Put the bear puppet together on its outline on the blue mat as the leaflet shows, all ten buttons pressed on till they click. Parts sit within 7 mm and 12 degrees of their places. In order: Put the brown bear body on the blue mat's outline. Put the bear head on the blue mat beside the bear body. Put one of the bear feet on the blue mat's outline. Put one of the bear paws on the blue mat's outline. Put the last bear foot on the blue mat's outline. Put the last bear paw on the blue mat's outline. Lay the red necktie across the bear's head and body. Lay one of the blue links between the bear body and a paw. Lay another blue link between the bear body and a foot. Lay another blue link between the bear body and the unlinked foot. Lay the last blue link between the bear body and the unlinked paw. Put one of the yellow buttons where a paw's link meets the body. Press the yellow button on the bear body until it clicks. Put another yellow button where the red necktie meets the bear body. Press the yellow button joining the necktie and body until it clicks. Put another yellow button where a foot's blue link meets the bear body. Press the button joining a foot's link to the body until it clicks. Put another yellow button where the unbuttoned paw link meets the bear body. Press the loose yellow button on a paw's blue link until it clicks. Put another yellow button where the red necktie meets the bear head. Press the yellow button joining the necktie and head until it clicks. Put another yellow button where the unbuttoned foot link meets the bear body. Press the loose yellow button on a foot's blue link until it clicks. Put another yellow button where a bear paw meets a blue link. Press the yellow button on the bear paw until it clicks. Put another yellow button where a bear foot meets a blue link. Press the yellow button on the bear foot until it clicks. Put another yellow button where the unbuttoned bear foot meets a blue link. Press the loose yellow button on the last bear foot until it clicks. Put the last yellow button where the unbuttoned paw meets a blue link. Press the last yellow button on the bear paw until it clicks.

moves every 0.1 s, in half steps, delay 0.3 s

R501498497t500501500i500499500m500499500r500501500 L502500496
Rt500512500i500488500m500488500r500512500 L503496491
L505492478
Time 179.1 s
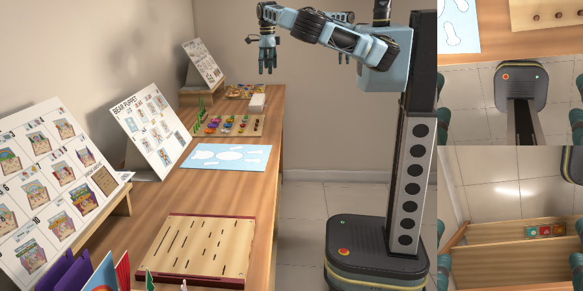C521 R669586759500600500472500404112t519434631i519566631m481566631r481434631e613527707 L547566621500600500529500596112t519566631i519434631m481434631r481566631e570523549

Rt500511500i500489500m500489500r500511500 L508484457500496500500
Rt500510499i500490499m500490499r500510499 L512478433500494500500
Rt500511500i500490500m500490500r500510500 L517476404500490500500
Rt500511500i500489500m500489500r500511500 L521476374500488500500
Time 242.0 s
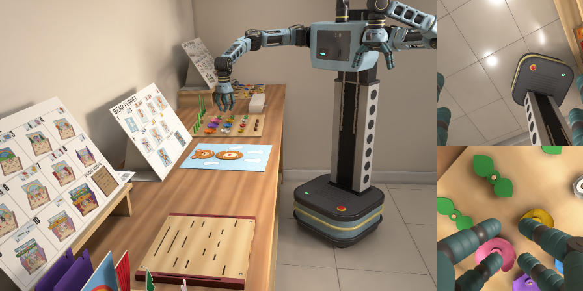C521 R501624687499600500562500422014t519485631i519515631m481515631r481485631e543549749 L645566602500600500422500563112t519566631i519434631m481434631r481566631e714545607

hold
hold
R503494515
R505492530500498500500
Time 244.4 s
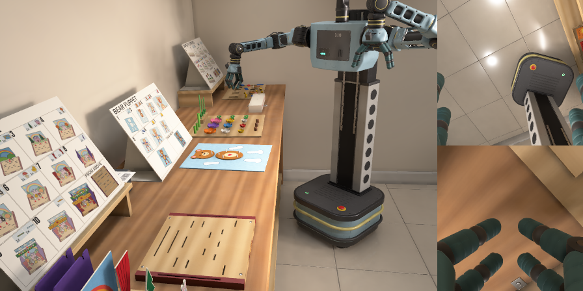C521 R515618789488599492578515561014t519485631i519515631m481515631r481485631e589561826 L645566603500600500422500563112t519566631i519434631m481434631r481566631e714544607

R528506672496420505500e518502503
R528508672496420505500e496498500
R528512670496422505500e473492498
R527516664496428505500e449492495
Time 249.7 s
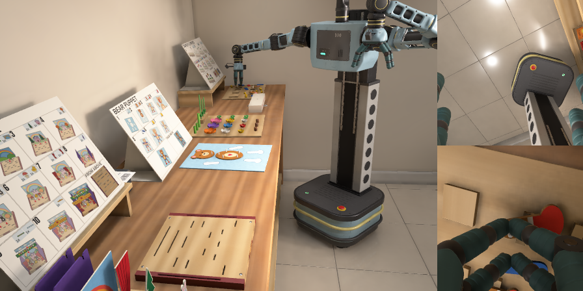C521 R525628859494597477494523597000t519493631i519505631m481507631r481495631e588563825 L645566603500600500422500563112t519566631i519434631m481434631r481566631e714544607

Rt500506498m500493497r500507497
Rt500506497i500490495m500492496r500508496
Rt500505498i500492496m500494497r500506497
Rt500499499i500499498m500500499r500500499
Rt500493500i500508500m500506500r500492500
Rt500491500i500510500m500508501r500490501
hold
Rt500497500
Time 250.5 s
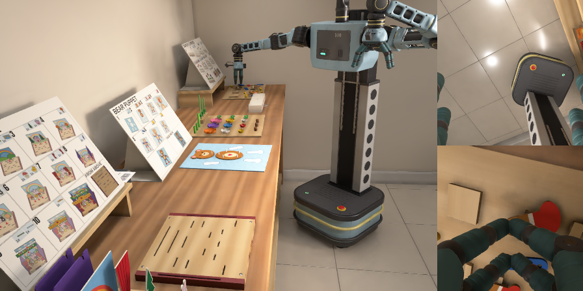C521 R525627859495597477494523597000t519493631i519505631m481507630r481494630e588562825 L645566603500600500422500563112t519566631i519434631m481434631r481566631e714544607

Ri500502500r500498500
hold
hold
hold
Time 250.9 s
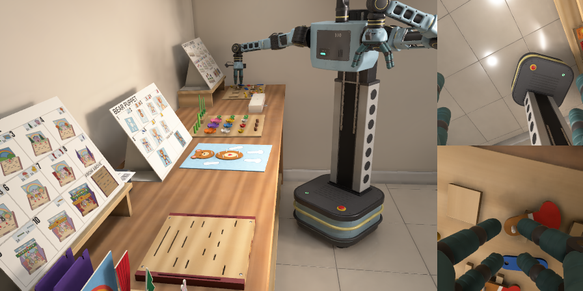C521 R525627859495597477494523597014t519485631i519515631m481514631r481485631e588562825 L645566603500600500422500563112t519566631i519434631m481434631r481566631e714544607

R509502503500484504500
R517508508503470508500
R521514510504462509500
R520520509504464509500e513516501
R515524505502474506500
R509526499500484504500
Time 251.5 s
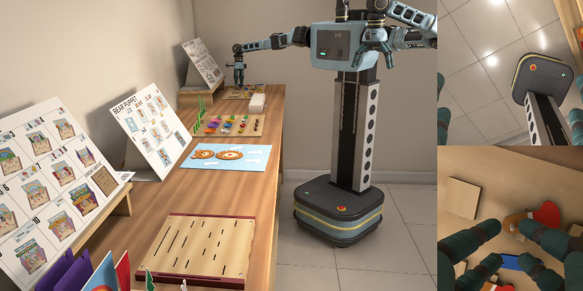C521 R526628859494597477484522596014t519485631i519515631m481515631r481485631e589562826 L645566603500600500422500563112t519566631i519434631m481434631r481566631e714544607

R505522497
R502516496
hold
R502504499
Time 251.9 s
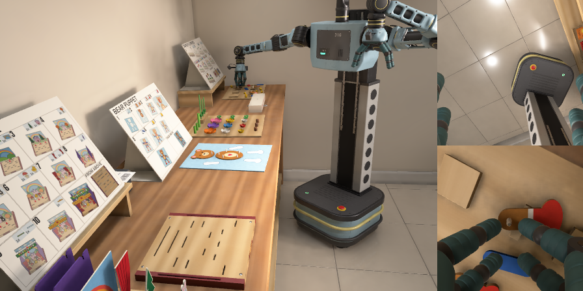C521 R528632860494597477470520593014t519485631i519515631m481515631r481485631e590565826 L645566603500600500422500563112t519566631i519434631m481434631r481566631e714544607

hold
hold
hold
R502500499t500505500i500495500m500495500r500505500
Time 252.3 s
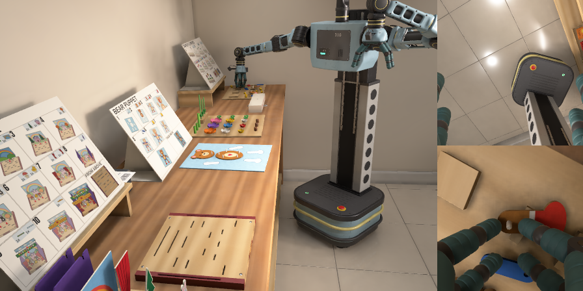C521 R528634860494597477469520593014t519485631i519515631m481515631r481485631e590565825 L645566603500600500422500563112t519566631i519434631m481434631r481566631e714544607

hold
Rm500495500r500505500
Rt500505500i500495500m500494500r500505500
Rt500505500i500495500m500495500r500505500
Rt500503500i500495500m500495500r500505500
Ri500498499m500498499r500502499
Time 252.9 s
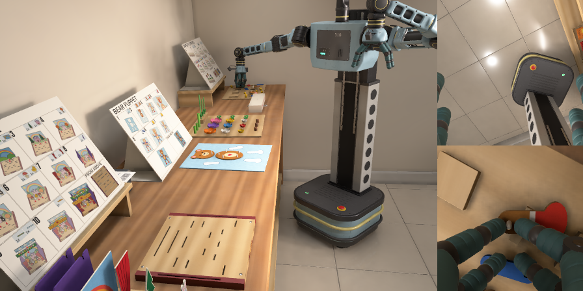C521 R528634860494597477469520593006t519489631i519511631m481511631r481489631e590566825 L645566603500600500422500563112t519566631i519434631m481434631r481566631e714544607

Rt500505498i500493497m500494497r500506497
Rt500507496i500490495m500491495r500509495
hold
R502494499t500508497i500489495m500490496r500509496
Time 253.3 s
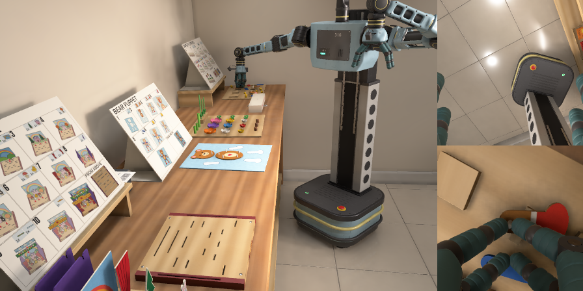C521 R528634860494597477469520593002t519491632i519509632m481507632r481493631e590566825 L645566603500600500422500563112t519566631i519434631m481434631r481566631e714544607

R502490499
R502480499
R502474499t500507497
R502470499
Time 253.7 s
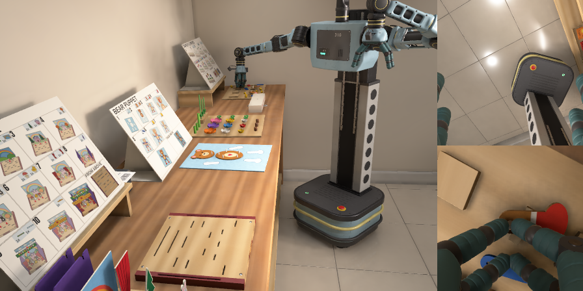C521 R528634860494597477469520593000t519492631i519508631m481506630r481494630e590566825 L645566603500600500422500563112t519566631i519434631m481434631r481566631e714544607

R500470500
R503478501
hold
R502494499
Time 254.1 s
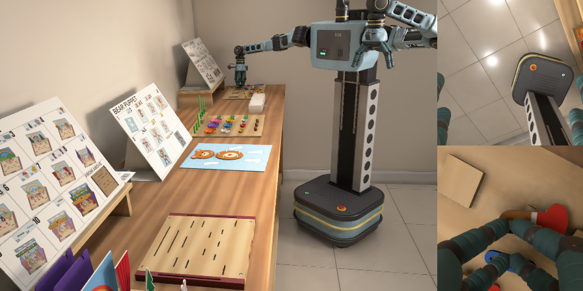C521 R528630860494597477469520593000t519492631i519508631m481505631r481494630e591564826 L645566603500600500422500563112t519566631i519434631m481434631r481566631e714544607

hold
hold
B502502500
B508507500
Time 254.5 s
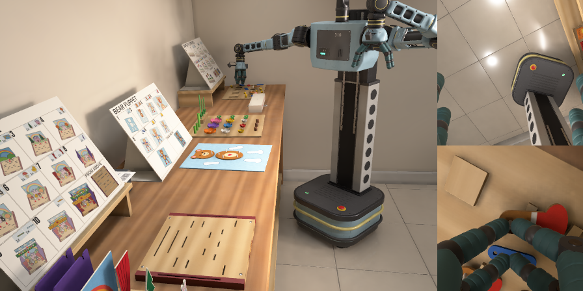C521 R528628860494597477469520593000t519492631i519508631m481505631r481494630e592563826 L645566603500600500422500563112t519566631i519434631m481434631r481566631e714544607

B517515500
B526524501
B534531501
B540537501
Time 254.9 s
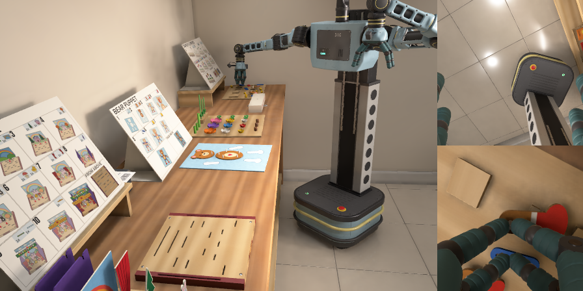C521 R528628858494597477469520593000t519492631i519508631m481505631r481494630e592563825 L645565601500600499422500563112t519566631i519434631m481434631r481566631e713544605

B544541501
B547544501
B549545501
B548544501
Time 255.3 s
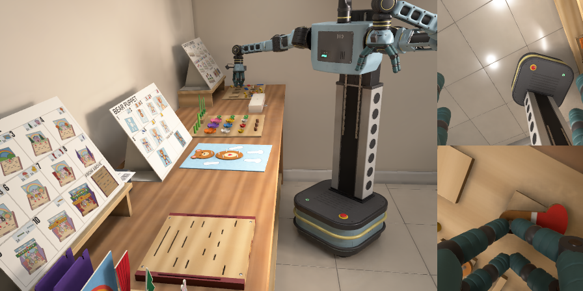C521 R524628836494597477469520593000t519492631i519508631m481505631r481494630e588563807 L641566580500600500422500563112t519566631i519434631m481434631r481566631e710544587

B546542501
B542538501
B536533501
B528526500
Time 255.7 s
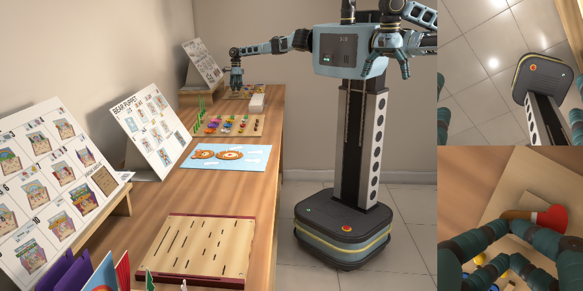C521 R518628808494597477469520593000t519492631i519508631m481505631r481494630e583563779 L636566552500600500422500563112t519566631i519434631m481434631r481566631e706544560

B520519500
B512511500
hold
hold
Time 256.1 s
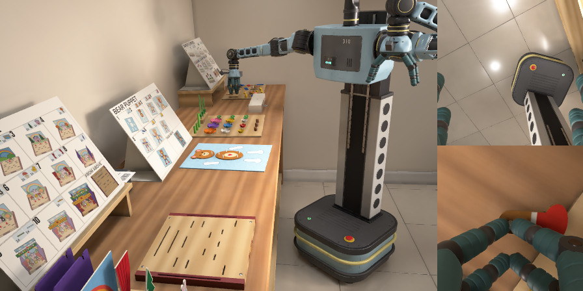C521 R515627789494597478469520593000t519492631i519508631m481505631r481494630e579563758 L633566533500600500422500563112t519566631i519434631m481434631r481566631e702544539

R500502504
hold
hold
hold
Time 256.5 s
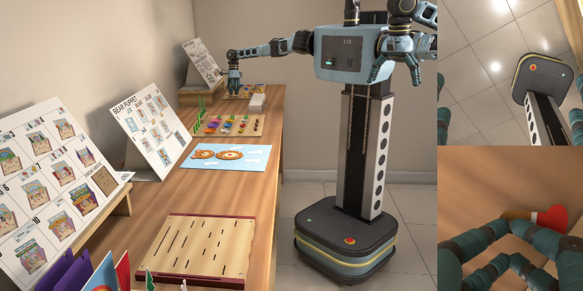C521 R514628787494597477469520593000t519492631i519508631m481505631r481494630e578563754 L633565531500600500422500563112t519566631i519434631m481434631r481566631e702544535

hold
hold
R501496487
R502492470500502500500
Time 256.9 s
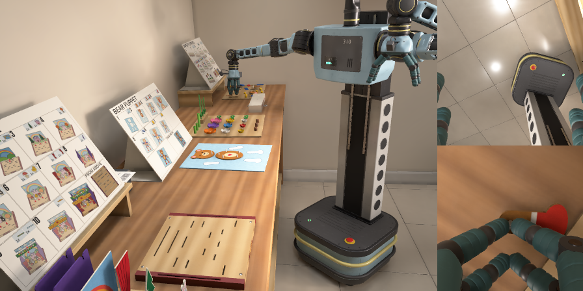C521 R514628787494597477469520593000t519492631i519508631m481505631r481494630e578563754 L633566531500600500422500563112t519566631i519434631m481434631r481566631e701544535

R503486441502506499500
R505484411502512499500
R506482377504524500500e583506511
R508482350504536500500e581508507
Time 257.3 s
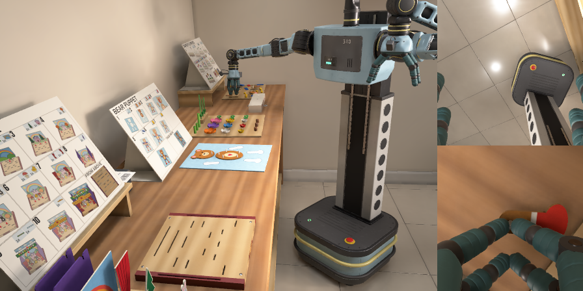C521 R514627784494597477469520593000t519492631i519508631m481505631r481494630e580563755 L633566531500600500422500563112t519566631i519434631m481434631r481566631e701544535

R508484331503544498500e569506503
R508486324502548499500e546502501
R506488320501550497500e524498501
R506490320501552497500e503498501
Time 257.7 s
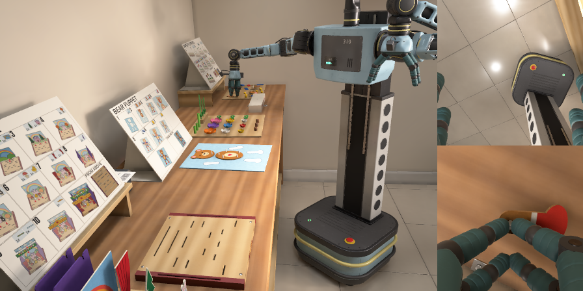C521 R515625765492598482482516597000t519492631i519508631m481505631r481494630e591564757 L633566531500600500422500563112t519566631i519434631m481434631r481566631e701544535

R506492320501552497500e478498500
R507494322501552497500e456498498
R507494322500552496500e433496496
R507496322500552496500e407494488
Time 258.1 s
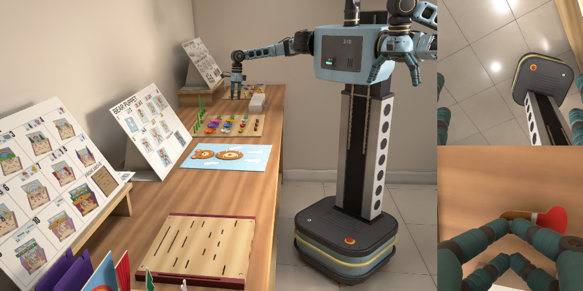C521 R515623737489599487510514599000t519492631i519508631m481505631r481494630e597563757 L633566531500600500422500563112t519566631i519434631m481434631r481566631e701544535

R507496322501552494500e383486480
R507496322501550494500e362478467
R505496323501550494500
R505498323500552496500
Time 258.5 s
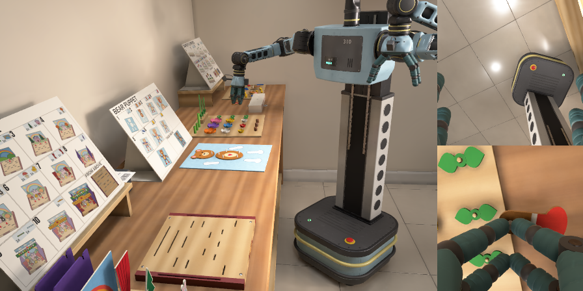C521 R516622709488599492538512592000t519492631i519508631m481505631r481494630e588563756 L633566531500600500422500563112t519566631i519434631m481434631r481566631e701544535

R505498323500552496500
R507500322500552496500
R507500322500552496500e355432353
R508502324498552494500e377436334
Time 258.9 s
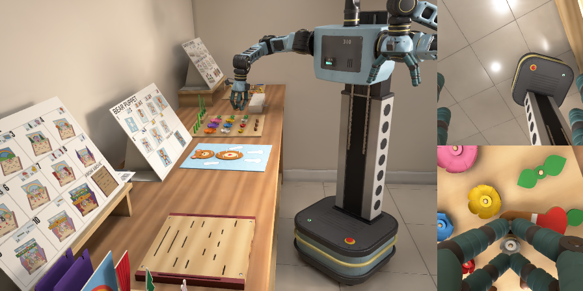C521 R517622680489599497563509577000t519492631i519508631m481505631r481494630e564558749 L633566531500600500422500563112t519566631i519434631m481434631r481566631e701544535

R505502323498552494500
R505502323497552495500
R506502320497552495500
R506504320495550496500
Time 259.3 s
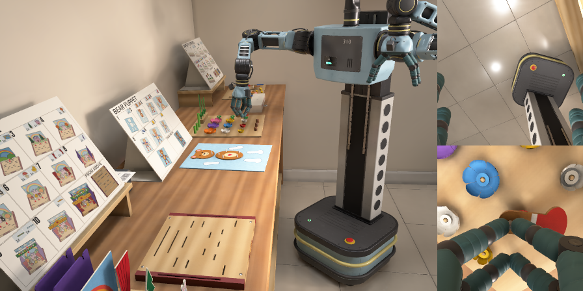C521 R518623652492600501582506557000t519492631i519508631m481505631r481494630e540547727 L633566531500600500422500563112t519566631i519434631m481434631r481566631e701544535

R506504320495550496500
R507506322495550496500
R507508322495550496500
R507512326495546496500
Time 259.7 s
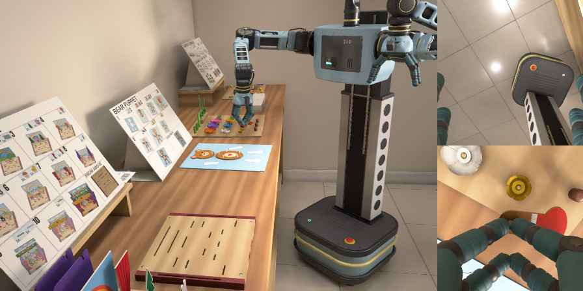C521 R519623624495600502595504531000t519492631i519508631m481505631r481494630e530543698 L633566530500600500422500563112t519566631i519434631m481434631r481566631e702544535

R505518342493536497500
R506524365494524499500
R504526400
R503522431496504500500
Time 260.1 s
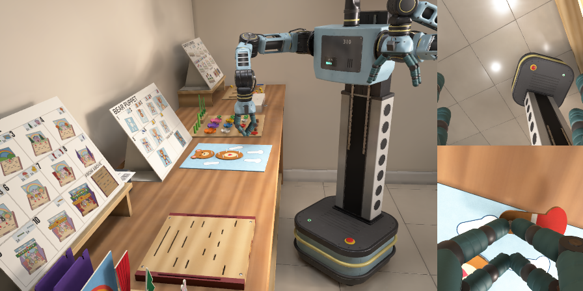C521 R519625596499600503600501505000t519492631i519508631m481505631r481494630e531547670 L633566530500600500422500563112t519566631i519434631m481434631r481566631e702544535

R502514458
R500508478
hold
hold
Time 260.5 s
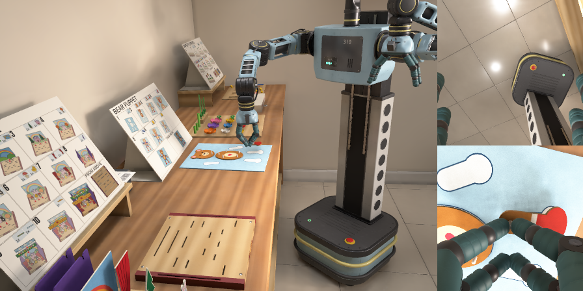C521 R520629579501600501600500498000t519492631i519508631m481505631r481494630e540554651 L633566530500600500422500563112t519566631i519434631m481434631r481566631e702544535

hold
hold
hold
hold
R500498504
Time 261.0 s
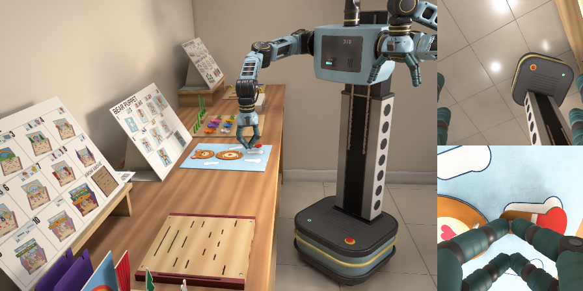C521 R520630577500600500600500498000t519492631i519508631m481505631r481494630e543556648 L633566530500600500422500563112t519566631i519434631m481434631r481566631e702544535

R499498506
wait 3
R504502502500496500500
R508508502500492500500
R511514502500488500500
R511520502500488500500
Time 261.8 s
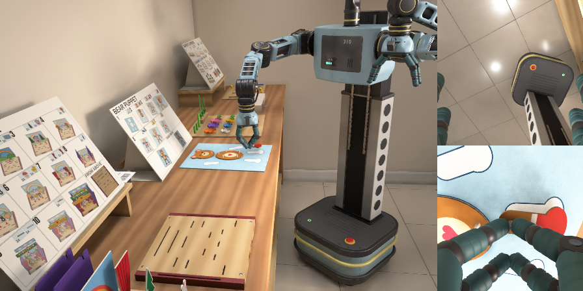C521 R520630577500600500600500498000t519492631i519508631m481505631r481494630e542555648 L633566530500600500422500563112t519566631i519434631m481434631r481566631e702544535

R507524503
R504524502
R502520503
R502514503498498501500
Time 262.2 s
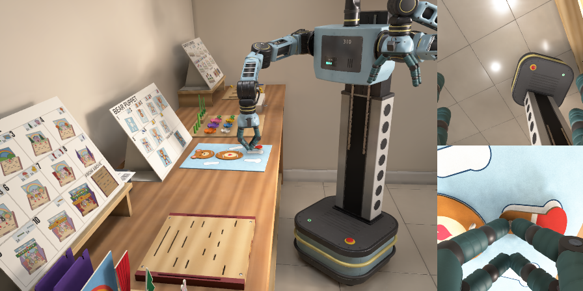C521 R521632577500600500600500503000t519492631i519508631m481505631r481494630e543556648 L633566530500600500422500563112t519566631i519434631m481434631r481566631e702544535

R502508503
hold
hold
hold
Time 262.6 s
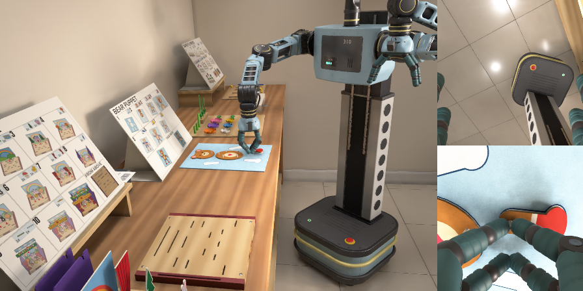C521 R522636577500600500600500505000t519492631i519508631m481505631r481494630e543558648 L633566530500600500422500563112t519566631i519434631m481434631r481566631e702544535

Rt500505498i500492497m500493497r500507497
Rt500502499i500497499m500498499r500502499
Rt500499500i500501500m500501500r500499500
Rt500497500i500503500m500503500r500497500
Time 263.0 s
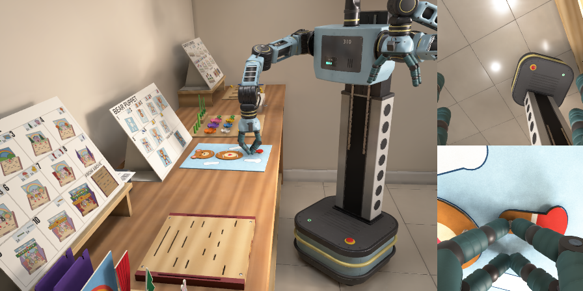C521 R522636577500600500600500505000t519492631i519508631m481505631r481494630e543558648 L633566530500600500422500563112t519566631i519434631m481434631r481566631e702544535

Rt500495500i500505500m500505500r500495500
Rt500493500i500507500m500508500r500494500
Rt500495500i500504500
Rt500498500r500496500
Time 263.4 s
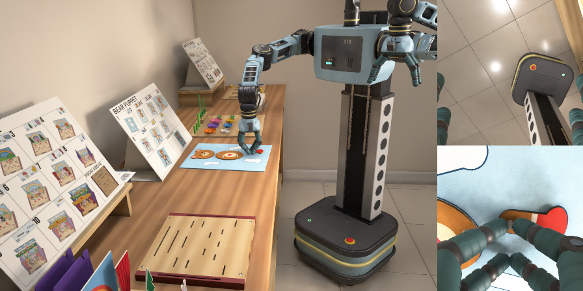C521 R522636577500600500600500505004t519491631i519510632m481507631r481492631e543558648 L633566530500600500422500563112t519566631i519434631m481434631r481566631e702544535

hold
hold
R501492502
R501484502
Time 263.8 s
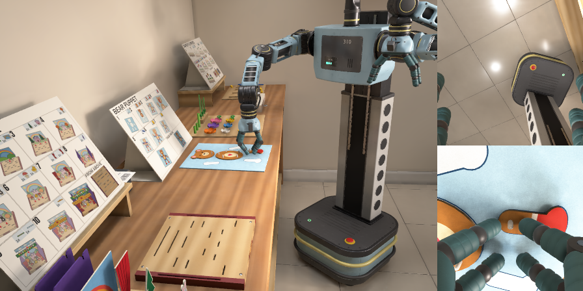C521 R522636577500600500600500505015t519485631i519515632m481514631r481486631e543558648 L633566530500600500422500563112t519566631i519434631m481434631r481566631e702544535

R499470503
R500458507
R497454528499500498500
R494458554
R488462589500494496500e447458588
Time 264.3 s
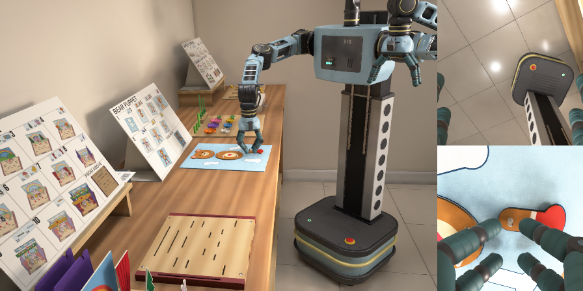C521 R522634577500600500600500505014t519485631i519515632m481515631r481485631e543557648 L633566530500600500422500563112t519566631i519434631m481434631r481566631e702544535

R485466617500486496500e447456613
R483474644498478494500
R483482663500470493500
R484486672500466493500
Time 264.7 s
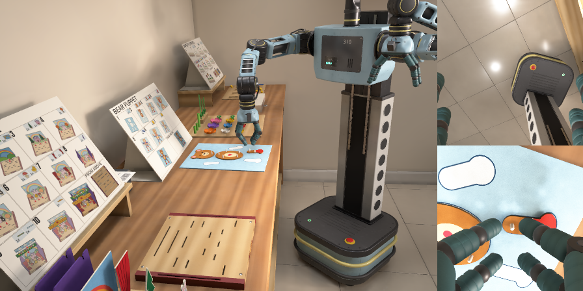C521 R521628584500600499600500506014t519485631i519515632m481515631r481485631e537552656 L633566530500600500422500563112t519566631i519434631m481434631r481566631e702544535

R487490675500464493500
R489492676500462493500
R492494676503462493500
R497494676503462493500
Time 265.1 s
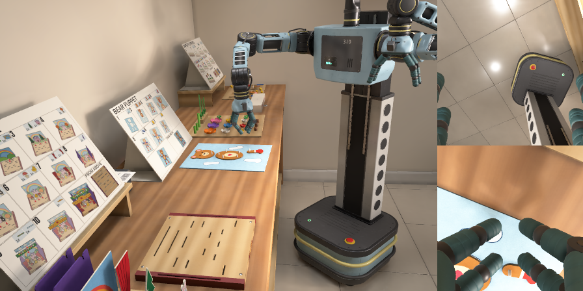C521 R517624607502600498598498520014t519485631i519515632m481515631r481485631e529546680 L633566530500600500422500563112t519566631i519434631m481434631r481566631e702544535

R499496676503462493500
R501496675503462493500
R501498675503462493500
R505498675503462493500
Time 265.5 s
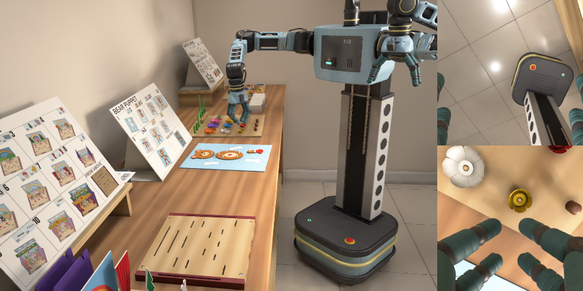C521 R515623635505600499592496540014t519485631i519515632m481515631r481485631e531546707 L633566531500600500422500563112t519566631i519434631m481434631r481566631e702544535

R508498675503462493500
R511498676503462493500
R514500674503462493500e611538591
R517500674506460494500
